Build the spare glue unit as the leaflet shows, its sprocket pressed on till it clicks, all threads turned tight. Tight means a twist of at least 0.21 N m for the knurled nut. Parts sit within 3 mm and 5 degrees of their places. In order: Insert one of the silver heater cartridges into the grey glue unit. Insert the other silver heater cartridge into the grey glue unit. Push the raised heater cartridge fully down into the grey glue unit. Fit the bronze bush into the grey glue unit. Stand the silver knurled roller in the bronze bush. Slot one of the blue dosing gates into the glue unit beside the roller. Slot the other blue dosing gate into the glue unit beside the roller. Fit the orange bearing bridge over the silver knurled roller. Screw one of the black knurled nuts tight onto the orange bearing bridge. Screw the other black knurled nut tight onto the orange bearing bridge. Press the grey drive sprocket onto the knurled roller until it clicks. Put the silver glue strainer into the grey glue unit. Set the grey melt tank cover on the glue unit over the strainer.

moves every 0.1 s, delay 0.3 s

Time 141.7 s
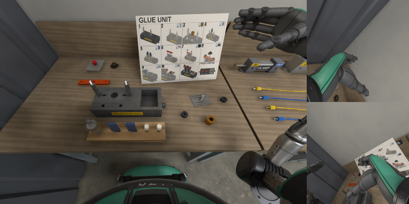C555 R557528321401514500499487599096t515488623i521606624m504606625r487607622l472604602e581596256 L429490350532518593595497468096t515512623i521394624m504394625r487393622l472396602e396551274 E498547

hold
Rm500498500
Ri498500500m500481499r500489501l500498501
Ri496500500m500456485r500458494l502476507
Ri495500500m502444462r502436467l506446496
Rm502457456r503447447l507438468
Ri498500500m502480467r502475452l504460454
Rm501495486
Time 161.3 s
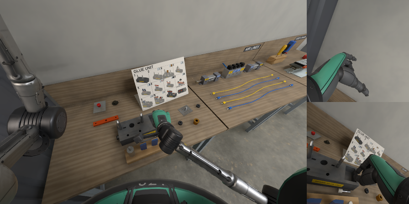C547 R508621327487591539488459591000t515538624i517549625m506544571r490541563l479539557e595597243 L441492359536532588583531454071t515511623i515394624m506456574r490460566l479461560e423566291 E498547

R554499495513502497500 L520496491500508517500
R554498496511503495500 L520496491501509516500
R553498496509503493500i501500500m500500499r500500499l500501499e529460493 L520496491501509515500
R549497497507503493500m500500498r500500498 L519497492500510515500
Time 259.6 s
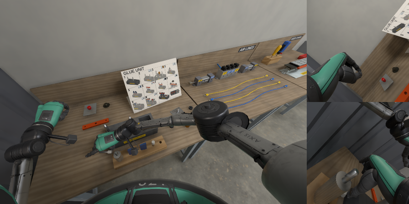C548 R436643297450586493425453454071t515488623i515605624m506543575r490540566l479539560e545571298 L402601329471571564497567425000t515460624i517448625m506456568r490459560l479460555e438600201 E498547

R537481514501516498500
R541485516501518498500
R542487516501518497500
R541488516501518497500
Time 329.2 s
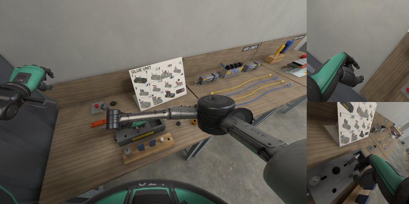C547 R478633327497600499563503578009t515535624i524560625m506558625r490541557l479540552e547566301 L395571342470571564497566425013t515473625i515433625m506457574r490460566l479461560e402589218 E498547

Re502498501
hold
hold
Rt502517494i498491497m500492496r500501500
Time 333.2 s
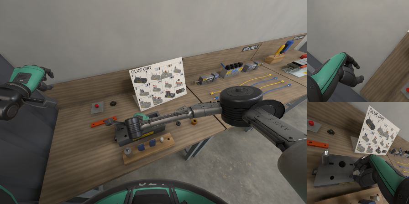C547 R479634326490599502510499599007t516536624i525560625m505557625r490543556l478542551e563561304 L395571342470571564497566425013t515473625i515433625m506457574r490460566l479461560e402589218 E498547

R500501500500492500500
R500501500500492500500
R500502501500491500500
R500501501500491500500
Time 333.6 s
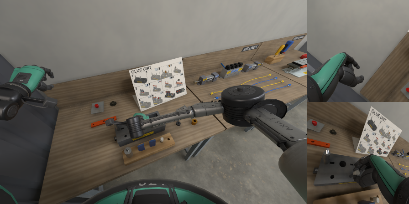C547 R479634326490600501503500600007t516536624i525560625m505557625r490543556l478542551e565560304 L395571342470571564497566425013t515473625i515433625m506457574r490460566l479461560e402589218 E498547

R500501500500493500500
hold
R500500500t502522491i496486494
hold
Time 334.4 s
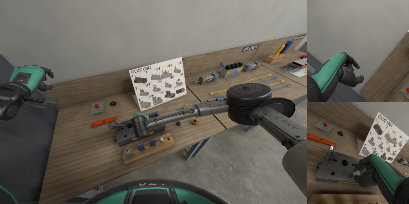C547 R479635326490600500491499600008t512536624i524559625m506558626r490543556l478542551e567559304 L395571342470571564497566425013t515473625i515433625m506457574r490460566l479461560e402589218 E498547

R500503500
R500504500
R500505500t504516495i498489496m500492497
R500505500t504515495
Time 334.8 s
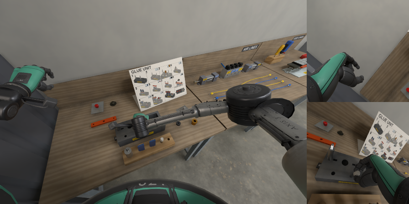C547 R479636326490600500491499600008t512536624i524559625m506558625r490543556l478542551e567559304 L395571342470571564497566425013t515473625i515433625m506457574r490460566l479461560e402589218 E498547

R500505500
R500505499t503516495
R500505499
R500505500
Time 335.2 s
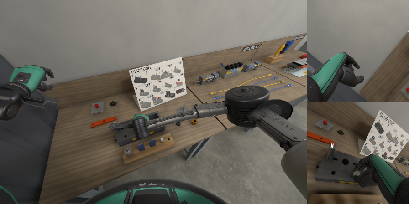C547 R479638326490600500491499600008t514535624i524559625m506558625r490543556l478542551e567560304 L395571342470571564497566425013t515473625i515433625m506457574r490460566l479461560e402589218 E498547

R500505500
R500505500
R500506500
R500506500
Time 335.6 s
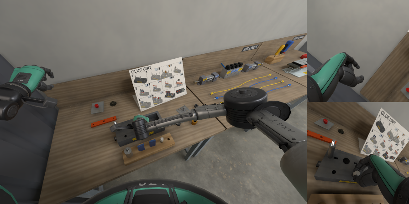C547 R479640326490600500491500600008t514535624i524559625m506557625r490543556l478542551e567562303 L395571342470571564497566425013t515473625i515433625m506457574r490460566l479461560e402589218 E498547

R500505500
R500504499
R500504499
R500503500
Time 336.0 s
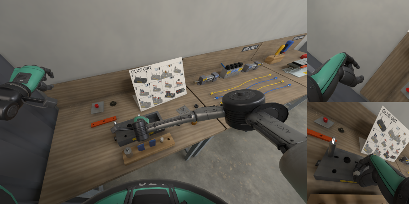C547 R479643326490600500491500600008t514535624i524559625m506557625r490543556l478542551e566563303 L395571342470571564497566425013t515473625i515433625m506457574r490460566l479461560e402589218 E498547

R500503500
Rt503517494i497488495m500494497
R500500500t503519493i497487495m500493497
Rt504521492
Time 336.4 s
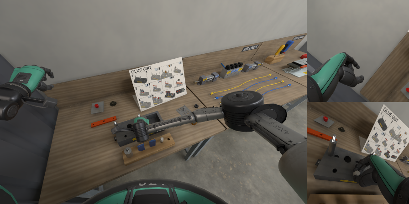C547 R479644326490600500491499600008t514535624i524559625m506557625r490543556l478542551e566564302 L395571342470571564497566425013t515473625i515433625m506457574r490460566l479461560e402589218 E498547

Rm500492497
hold
Ri497486494
hold
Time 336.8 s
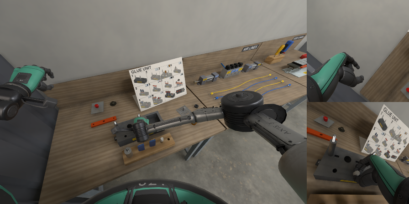C547 R479644326490600500491499600008t515535624i524559625m506557625r490543556l478542551e566564302 L395571342470571564497566425013t515473625i515433625m506457574r490460566l479461560e402589218 E498547

Rt502518494i498487495m500493497
R500500499t501508498i499494498m500497499 L501505498
Rt499500500i501500500m500501500 L503513494
R500492499t500499500i500501500 L505522490
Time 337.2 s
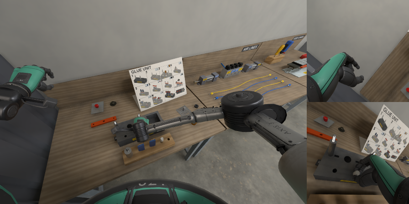C547 R479644326490600500491499600008t516535624i523560625m506557625r490543556l478542551e566564302 L395571342470571564497566425013t515473625i515433625m506457574r490460566l479461560e402589218 E498547

R501481499t500501500i500499500 L506529486
R507473497502501501500t500500499i499500500 L507535483
R516471493506503503500t500499500i499501500m500502500 L508539482
R528476489508505504500t500492500i499507499m500510500r500499502l500499502e529491497 L508537483
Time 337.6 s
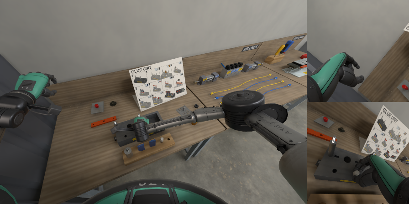C548 R479642326490600500491499600012t516533625i524561626m506558625r490543556l478542551e566564302 L397578339470571564497566425013t515473625i515433625m506457574r490460566l479461560e406591213 E498547

R540483485509507503500t499489500i499510499m500513500r500497504l500499503e534493493 L507532485
R545493484506508500500i500508500r500498506l501498506e533497490 L506525489
R545502484500509497500m501505500r500499504l500499504e529498489 L504518493
R540509487494508494500e522498491 L501511496
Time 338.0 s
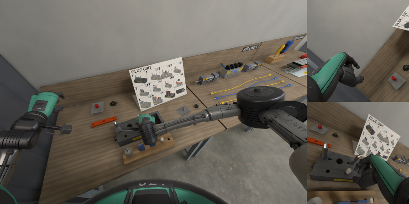C547 R488631323486599509497490599020t516530625i524565625m506563625r490542557l478541552e575560303 L400594332470571564497566425013t515473625i515433625m506457574r490460566l479461560e417593202 E498547

R532514490490506492500t500499500r500500502l500500502e514498494 L500504499500500500500
R524515493491504492500r500500502e507499497
R516511495493503494500r500500502
R509506497495502497500r500500502l501500502
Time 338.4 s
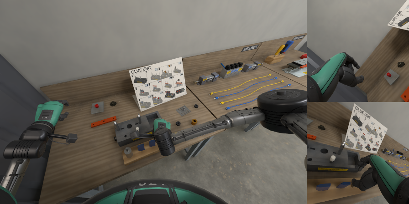C547 R508633317494600507509494599033t515523624i524571625m506571625r490541562l478540556e589558298 L401601329470571564497566425013t515473625i515433625m506457574r490460566l479461560e422594197 E498547

R504502499r500500502
R501500500500500499500
Rr500500501l500499501
hold
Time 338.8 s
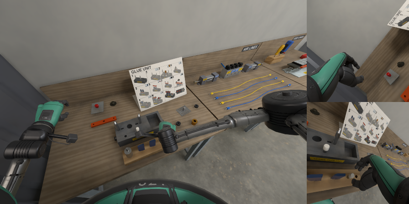C547 R513636315499600500511500599034t515523624i524571625m507571625r490541564l478540558e590558297 L402601329470571564497566425013t515473625i515433625m506457574r490460566l479461560e422594197 E498547

hold
hold
R500507500
R500514500
R500516499
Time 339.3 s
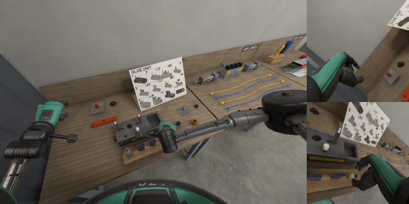C547 R513636315500600500511500599034t515523624i524571625m507571625r490540566l478539560e590558298 L402601329470571564497566425013t515473625i515433625m506457574r490460566l479461560e422594197 E498547

R500515500
R500514500
R500511500
R500506500
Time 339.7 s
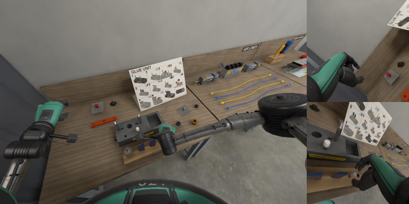C547 R513643315500600500511500599034t515523624i524571625m507571625r490540566l478539560e589561297 L402601329470571564497566425013t515473625i515433625m506457574r490460566l479461560e422594197 E498547

hold
hold
Rt500502500i500497500m500497500
Rt500504500i500495500m500495500
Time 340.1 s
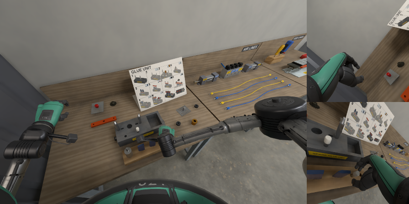C547 R513646315500600500511500599034t515523624i524571625m507571625r490540566l478539560e588563296 L402601329470571564497566425013t515473625i515433625m506457574r490460566l479461560e422594197 E498547

Rt500504500i500495500
Rt500504500i500495500m500495500
Rt500504500i500495500m500495500
Ri500495500m500495500
Rt500504500i500494500m500495500
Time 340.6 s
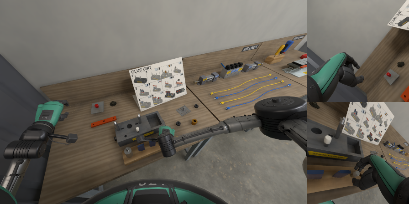C547 R513646315500600500511500599025t515526624i524567626m507566625r490540566l478539560e588563296 L402601329470571564497566425013t515473625i515433625m506457574r490460566l479461560e422594197 E498547

Rt500504500i500494500m500495500
Rt500504500i500494500m500495500
Rt500499500i500498500m500495500
Rt500504499i499497499m500498499
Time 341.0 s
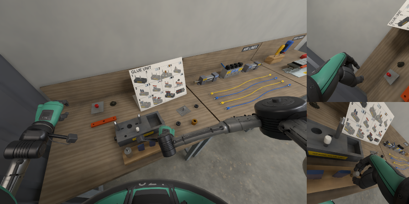C547 R513646315500600500511500599015t515530624i524560626m507560625r490540566l478539560e588563296 L402601329470571564497566425013t515473625i515433625m506457574r490460566l479461560e422594197 E498547

R500500499t501512496i499495497m499496497r500500498l501501498
Rt502520494i498492497m499494496r500500497
Rt502519494i499491497l501501497
Rm500492497r500500497
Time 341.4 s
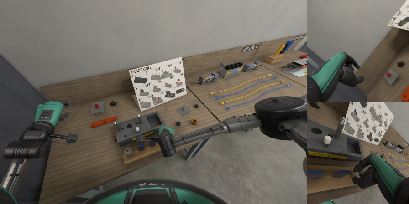C547 R513646315500600500511500599012t515530624i524558626m507557626r490540566l478539560e588563296 L402601329470571564497566425013t515473625i515433625m506457574r490460566l479461560e422594197 E498547

Ri498489496r500500497l501500498
Rm500492496l500500498
Ri497490496r500500497l500500498
hold
